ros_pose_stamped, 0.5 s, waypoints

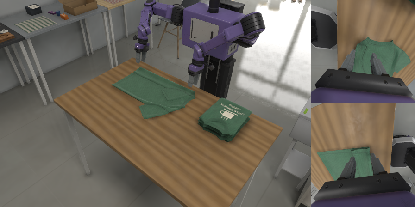R 359 -333 77, 23 1 -97, -97 -5 -23, 46. L 335 97 77, 24 2 -97, 97 5 24, 47. Base. Camera 1339 774 941, -54 -54 -65, -69 72 -2
right_pose: {position: {x: 0.3589, y: -0.3329, z: 0.0774}, orientation: {x: -0.721, y: 0.683, z: -0.081, w: 0.085}}
right_gripper: {position: 0.0455}
left_pose: {position: {x: 0.3350, y: 0.0973, z: 0.0773}, orientation: {x: 0.682, y: 0.722, z: 0.087, w: 0.081}}
left_gripper: {position: 0.0468}
base: {forward: 0.0000, left: 0.0000, turn_left: 0.000}

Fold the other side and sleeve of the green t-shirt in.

right_pose: {position: {x: 0.3994, y: -0.3302, z: 0.1524}, orientation: {x: -0.725, y: 0.688, z: -0.025, w: 0.025}}
right_gripper: {position: 0.0485}
left_pose: {position: {x: 0.3757, y: 0.1005, z: 0.1515}, orientation: {x: 0.687, y: 0.726, z: 0.026, w: 0.025}}
left_gripper: {position: 0.0498}
base: {forward: -0.0001, left: 0.0000, turn_left: 0.000}
